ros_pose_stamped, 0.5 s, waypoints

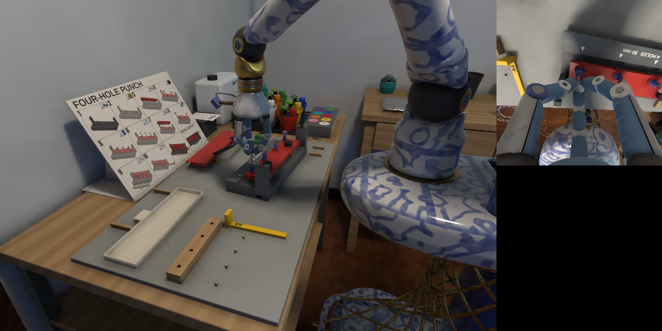R 459 61 135, 0 0 -100, -46 -89 0, 9, tips 0 -12 146, 11 6 146, -10 5 147. Base. Camera 209 743 453, 32 -83 -45, -94 -34 -3
pose: {position: {x: 0.4587, y: 0.0609, z: 0.1355}, orientation: {x: 0.972, y: -0.234, z: 0.001, w: 0.001}}
gripper: {position: 0.0085}
thumb: {thumb_x: 0.0000, thumb_y: -0.0119, thumb_z: 0.1460}
index: {index_x: 0.0114, index_y: 0.0064, index_z: 0.1458}
middle: {middle_x: -0.0104, middle_y: 0.0054, middle_z: 0.1466}
base: {forward: 0.0000, left: 0.0000, turn_left: 0.000}

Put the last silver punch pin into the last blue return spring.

pose: {position: {x: 0.4581, y: 0.0605, z: 0.1224}, orientation: {x: 0.972, y: -0.234, z: 0.001, w: 0.001}}
gripper: {position: 0.0000}
thumb: {thumb_x: 0.0000, thumb_y: -0.0031, thumb_z: 0.1416}
index: {index_x: 0.0003, index_y: 0.0001, index_z: 0.1391}
middle: {middle_x: 0.0009, middle_y: -0.0023, middle_z: 0.1401}
base: {forward: -0.0001, left: 0.0002, turn_left: 0.000}
